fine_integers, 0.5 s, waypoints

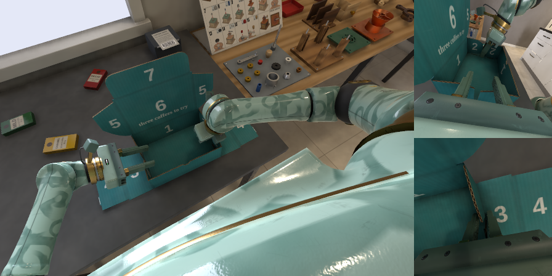R 399 -207 17, 29 -2 -96, -5 -100 0, 20. L 401 2 73, -4 -94 -34, -100 4 0, 44. Base. Head -30 61. Camera 109 -32 612, 42 -24 -88, -49 -87 0
39857,-20673,1729,30986,-812,4520,1980,40130,231,7285,14217,-14830,9970,4395,0,0,0,-5167,10668

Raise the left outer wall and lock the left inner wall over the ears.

39948,-20666,1461,30997,-703,4510,0,40007,289,6427,14330,-14870,9798,4529,-1,2,1,-5167,10668
